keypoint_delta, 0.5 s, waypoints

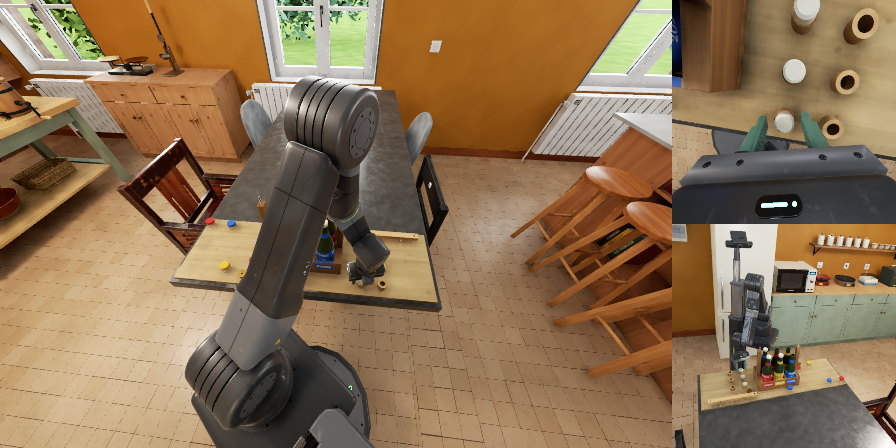R 88 714 380, -3 98 17, 99 0 16, 48. Base. Head -49 48. Camera 763, 0 74 67, 100 0 0

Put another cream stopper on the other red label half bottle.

R500500500533501506466501495 B500500500 E501500
